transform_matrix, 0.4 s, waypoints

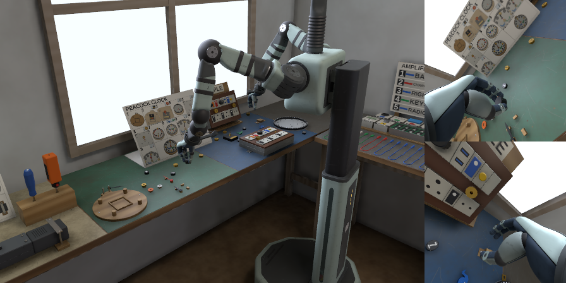R 525 -336 115, 0 1 -100, 83 -56 0, 36, tips 12 15 105, 20 64 106, 6 64 105, -9 34 55. L 410 398 110, 0 0 -100, -98 19 0, 11, tips 14 -27 104, 20 -50 105, 5 -51 105, -8 -36 47. Base. Camera -507 1459 800, 55 -74 -40, -81 -59 -2
right matrix: 0.560 0.829 0.004 0.525 0.829 -0.560 0.006 -0.336 0.008 0.000 -1.000 0.115; gripper: 0.036; thumb: 0.012 0.015 0.105; index: 0.020 0.064 0.106; middle: 0.006 0.064 0.105; ring: -0.009 0.034 0.055
left matrix: -0.195 -0.981 -0.002 0.410 -0.981 0.195 0.000 0.398 0.001 0.002 -1.000 0.110; gripper: 0.011; thumb: 0.014 -0.027 0.104; index: 0.020 -0.050 0.105; middle: 0.005 -0.051 0.105; ring: -0.008 -0.036 0.047
base: 0.000 0.000 0.000

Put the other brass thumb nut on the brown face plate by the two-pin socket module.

right matrix: 0.306 0.952 0.008 0.599 0.952 -0.306 0.007 -0.429 0.009 0.005 -1.000 0.097; index: 0.020 0.063 0.106
left matrix: -0.195 -0.981 -0.002 0.410 -0.981 0.195 -0.001 0.398 0.001 0.002 -1.000 0.110; gripper: 0.000; thumb: 0.015 -0.039 0.101; index: 0.019 -0.044 0.104; middle: 0.005 -0.046 0.103
